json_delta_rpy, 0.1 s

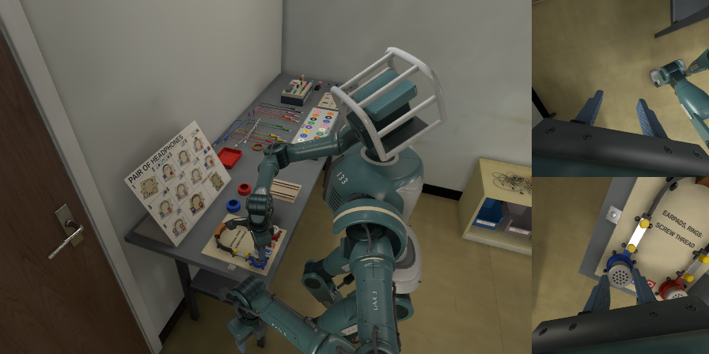R 347 111 62, 0 0 -100, 50 -87 0, 39. L 304 400 66, 1 1 -100, -59 -81 -1, 57. Base. Camera 177 812 950, 16 -76 -62, -98 -20 0

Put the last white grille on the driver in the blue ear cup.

{"right": {"position": {"x": 0.0, "y": 0.1, "z": -1.5}, "grip": 0.30}}
